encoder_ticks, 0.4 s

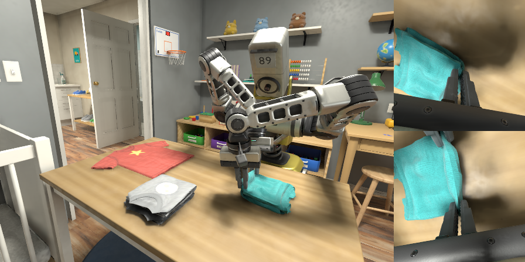R joints 144 -1 -119 121 -65 41 101, 306 53 827, 25 14 -96, 7 -99 -13, 7. L joints 119 14 -119 88 -52 82 76, 420 60 828, -18 9 -98, 27 -95 -14, 6. Torso joints 220. Base. Camera 948 274 1143, -77 -58 -26, -61 80 2
3688,2038,696,3427,1305,2515,3199,7,3405,2209,694,3045,1453,2984,2917,6,220,0,0,2048

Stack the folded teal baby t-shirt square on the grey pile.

3701,2029,766,3347,1401,2660,3117,5,3443,2278,727,3077,1470,2987,2894,6,220,0,0,2048
